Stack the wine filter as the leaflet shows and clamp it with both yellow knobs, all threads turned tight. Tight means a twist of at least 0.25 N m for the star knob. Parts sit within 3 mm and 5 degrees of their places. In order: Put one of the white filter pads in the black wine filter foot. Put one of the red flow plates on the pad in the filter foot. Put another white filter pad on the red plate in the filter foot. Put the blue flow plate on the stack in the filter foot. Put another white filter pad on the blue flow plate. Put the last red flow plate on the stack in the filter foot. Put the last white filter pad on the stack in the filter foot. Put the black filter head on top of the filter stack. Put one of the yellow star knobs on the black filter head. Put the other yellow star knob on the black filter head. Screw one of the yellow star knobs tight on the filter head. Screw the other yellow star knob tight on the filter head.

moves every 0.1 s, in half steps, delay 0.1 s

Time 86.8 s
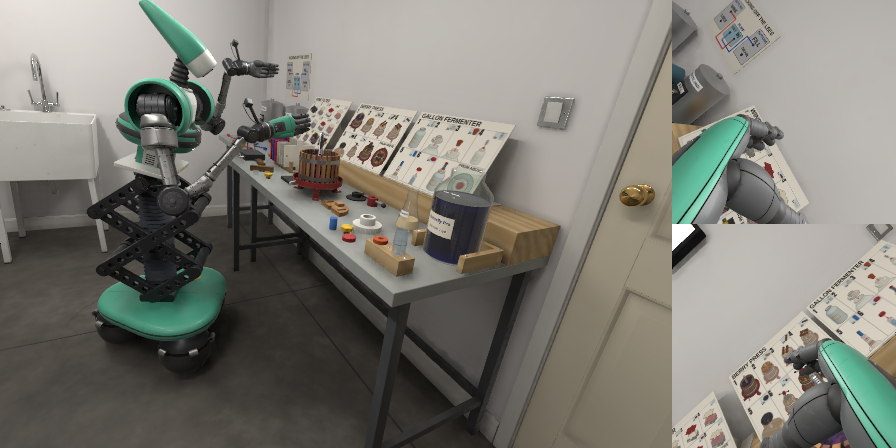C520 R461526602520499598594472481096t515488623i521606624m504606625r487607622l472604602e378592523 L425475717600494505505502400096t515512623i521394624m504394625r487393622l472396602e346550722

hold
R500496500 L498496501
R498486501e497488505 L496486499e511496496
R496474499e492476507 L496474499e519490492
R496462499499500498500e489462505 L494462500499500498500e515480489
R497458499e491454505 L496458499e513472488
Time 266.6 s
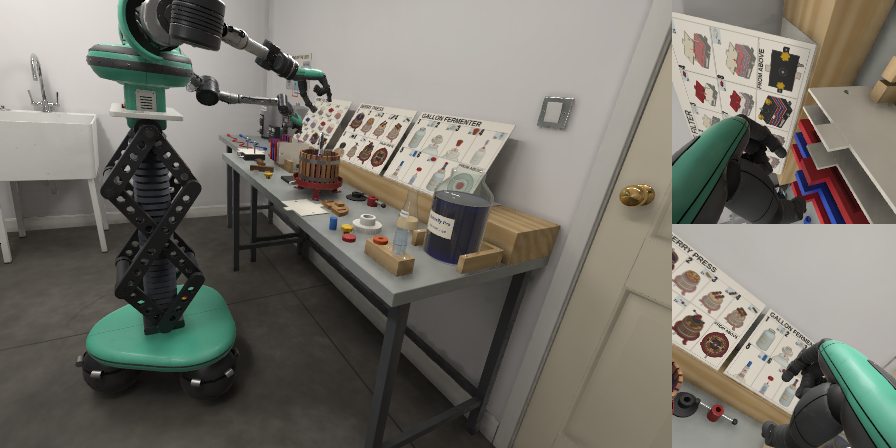C520 R488506550544587524576450542032t515514624i515579625m506544574r490540566l478539559e429470445 L446553722465570562413500451028t515483624i515424626m506456574r490460566l479461559e363509651

L499522498498502501500t500496500i500506500
L499526498t500496500i500507500
L499528498t500496500i500507500
L499526498t500496500i500507500
L500522500t500496500
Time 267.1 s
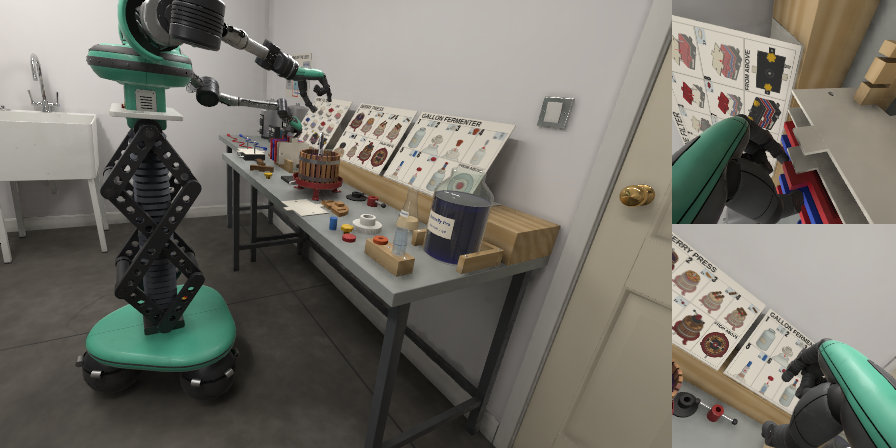C520 R488506550544587524576450542032t515514624i515579625m506544574r490540566l478539559e429470445 L446560722465570562413499452017t515477624i515433626m506456574r490460566l479461559e364510649

L500514500t500496500i500501499
L500506500t500494499i501509498
Lt502480495i503522493m500500497r500499498l500499498
Lt504467488i506534485r500500497l500500497
Lt505463485i507537482m500500497l501500497
Lt505462484m500500497r500500497l501499498
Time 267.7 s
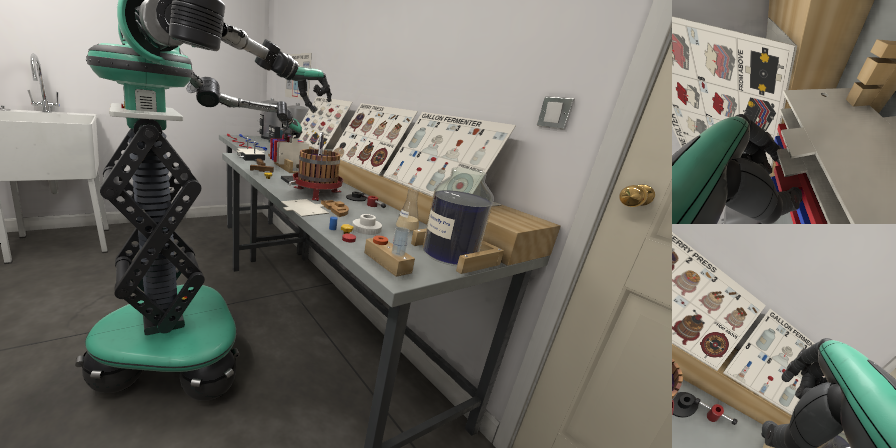C520 R488506549544587524576450542032t515514624i515579625m506544574r490540566l478539559e429470445 L446561722465570562412499452014t515475624i515436625m506456572r490460564l479461557e365510649

Lm500500497r500500497l501499498
L498504501m500500497r500500497l500500498
Li507537481m500500497r500500497l500500498
hold
Lm500500497r500499497l500499498
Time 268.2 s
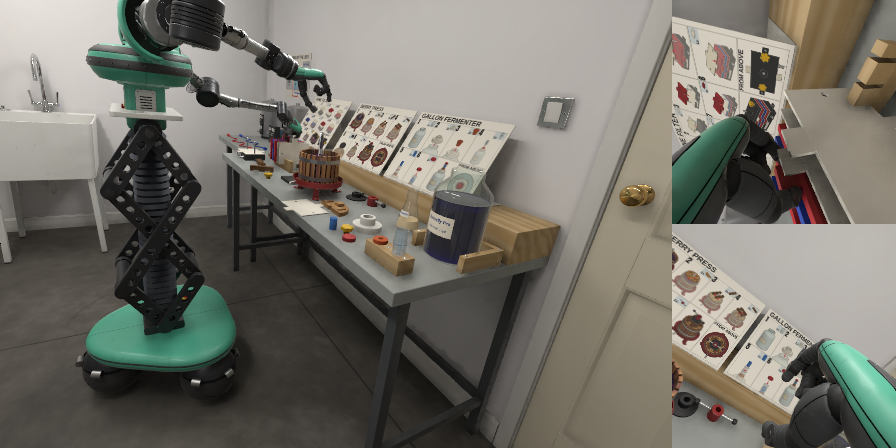C520 R488506549544587524576450542032t515514624i515579625m506544574r490540566l478539559e429470445 L446561722465570562412500452013t515474624i515436625m507456566r491460559l479460553e364510649

L500502500
L500494500m500500497r499499498l500499498
L498484501
L498466501t504466487i506534484m500499498r499499499l500499499
L497450499t503474491i504527489m500499498r500499499
L490432495499498498500t503481494i503521493r500499499l500499499
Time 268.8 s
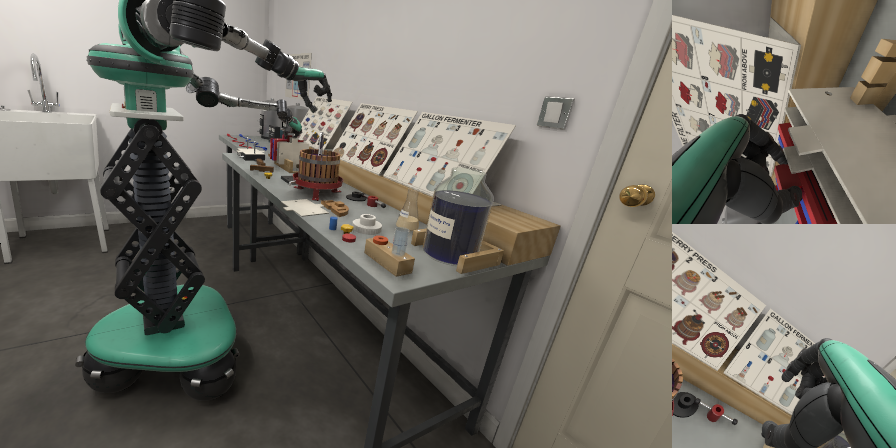C520 R488506550544587524576450542032t515514624i515579625m506544574r490540566l478539559e429470445 L446556722465570562413499452014t515474624i517436626m507455563r490459556l478458551e363510650

L481420493499496496500t501477493i500525491r500499499
L472412490498494492500t502474491i498529487r500498499
L460410485496490487500t504470489i503532485m500500501r500499500e452494527
L445414485494484479500t504466487i506534484
L433422485492478473500t504463484i508537481
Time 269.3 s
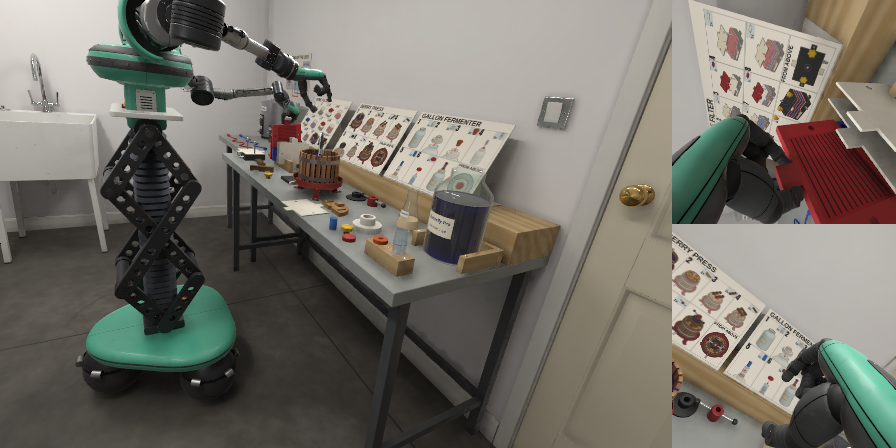C520 R488506550544587524576450542032t515514624i515579625m506544574r490540566l478539559e429470445 L439535719468575558416506446014t517475624i515436626m507455562r490457555l478458550e351509657

L423432488489474466500t503463484
L416444492488470462500
L411460496488470462500
L406474502488470462500
L404490507488468460500
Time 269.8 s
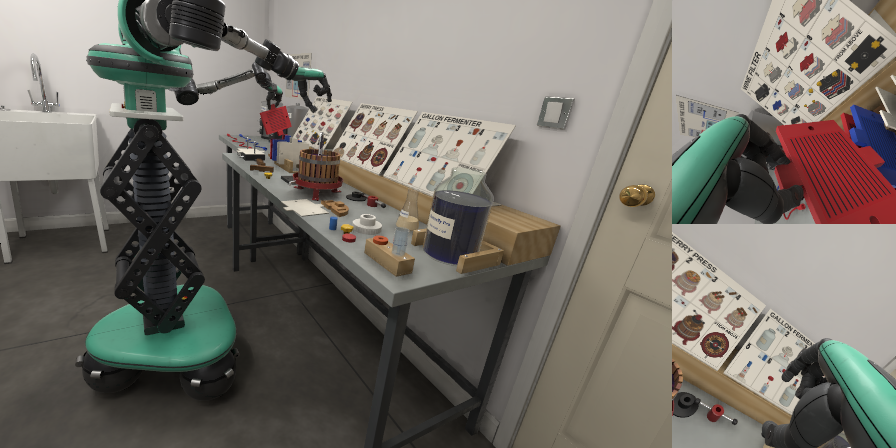C520 R488506550544587524576450542032t515514624i515579625m506544574r490540566l478539559e429470445 L416520716485589543439526425014t517474624i515436626m507455563r490457556l478458550e330512658

L403502511488468460500
L406516514488470460500
L407524516488470460500
L410532520488468460500
L410538521488468462500
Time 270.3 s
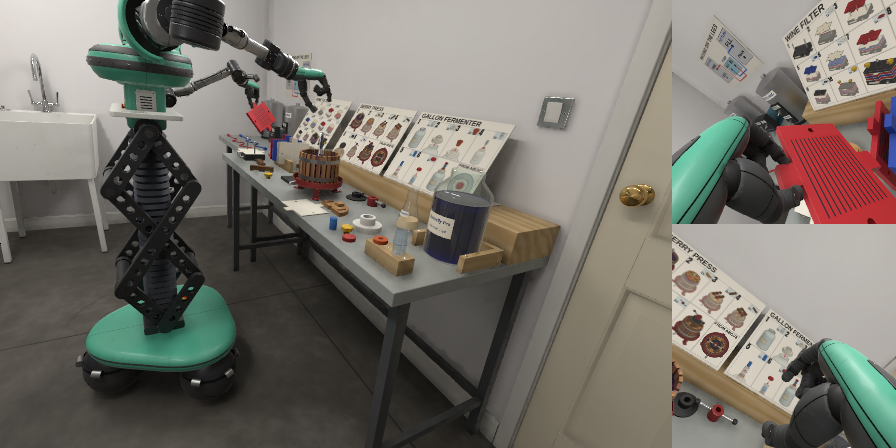C520 R488506550544587524576450542032t515514624i515579625m506544574r490540566l478539559e429470445 L394524719508594532471533410014t517474624i515436626m507455563r490457556l478458550e311520646

L413546525488470462500
L416552526488470462500
L420556527490468459500
L424558526490468459500t502464485e493528435
L427560529490470461500
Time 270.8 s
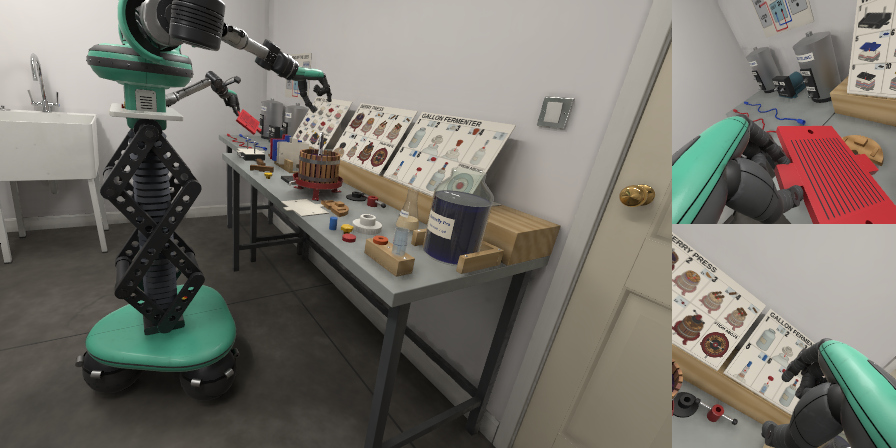C520 R488506550544587524576450542032t515514624i515579625m506544574r490540566l478539559e429470445 L371539726537589527513524404014t516474624i515436626m507455563r490457556l478458550e305530627

L430562530490470461500
L436564530488470462500
L444562530489472464500
L456554526492476469500
L465544523494482475500
